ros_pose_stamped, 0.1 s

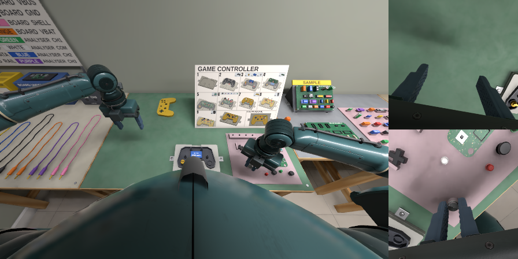R 306 -222 55, 0 0 -100, -62 -78 0, 17. L 447 256 129, 0 0 -100, -1 -100 0, 75. Base. Head 0 52. Camera 105 -1 535, 62 0 -78, -1 -100 0
right_pose: {position: {x: 0.3059, y: -0.2216, z: 0.0546}, orientation: {x: 0.944, y: -0.329, z: -0.001, w: 0.000}}
right_gripper: {position: 0.0168}
left_pose: {position: {x: 0.4469, y: 0.2563, z: 0.1289}, orientation: {x: 1.000, y: -0.006, z: 0.001, w: 0.001}}
left_gripper: {position: 0.0752}
base: {forward: 0.0000, left: 0.0000, turn_left: 0.000}
head: {pan: -0.006, tilt: 0.900}

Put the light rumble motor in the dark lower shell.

right_pose: {position: {x: 0.3152, y: -0.1766, z: 0.0576}, orientation: {x: 0.991, y: -0.137, z: -0.002, w: -0.004}}
right_gripper: {position: 0.0137}
left_pose: {position: {x: 0.4470, y: 0.2564, z: 0.1288}, orientation: {x: 1.000, y: -0.006, z: 0.001, w: 0.001}}
base: {forward: -0.0003, left: -0.0001, turn_left: 0.000}
